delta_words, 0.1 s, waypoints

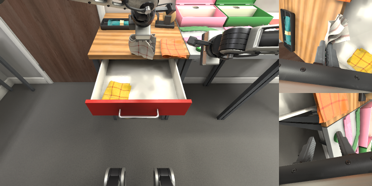R 251 315 466, -1 67 74, -1 -74 67, 51. L 10 251 487, 0 79 61, 1 61 -79, 4. Base. Head 0 52. Camera 1172, 0 79 62, 100 0 0

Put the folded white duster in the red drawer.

R right 0 L left 3 up 7 near 4 tipnear 3 close 2 B500500500 E500502
